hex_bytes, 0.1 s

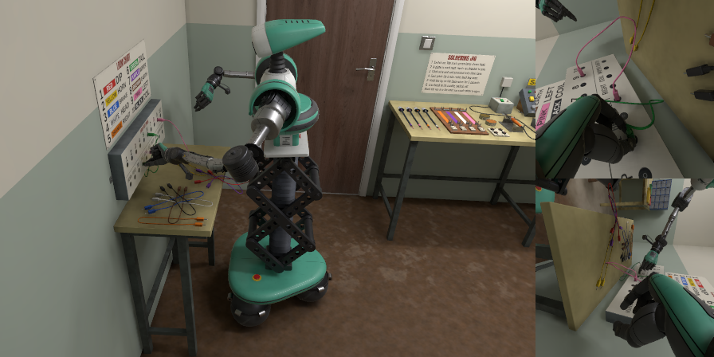R -335 787 1954, -72 66 -23, 31 1 -95, 10, tips 15 29 124, 15 65 126, 6 44 74, -10 40 66, -22 39 60. L -467 840 1469, -90 43 3, -3 0 -100, 0, tips 17 -36 124, 16 -57 125, 6 -45 63, -10 -43 55, -22 -42 51. Base. Camera 1768, 2 52 85, 100 -4 0

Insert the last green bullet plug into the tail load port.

800800800800800800E5D8008008008008008008008008008008008008008008007F580F826800800800FFF8027E17E77FC8187EE800800800800800800800800800800800800
